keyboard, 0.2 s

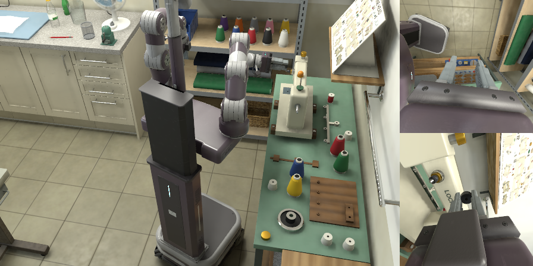R 383 1120 1728, 98 9 -18, 8 -99 -6, 24. L -129 1091 1763, 5 99 13, 36 -14 92, 44. Base. Camera 1418, -3 67 74, 100 4 0

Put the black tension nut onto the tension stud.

R> a16 f28 w30 k2 e1 l3 x23
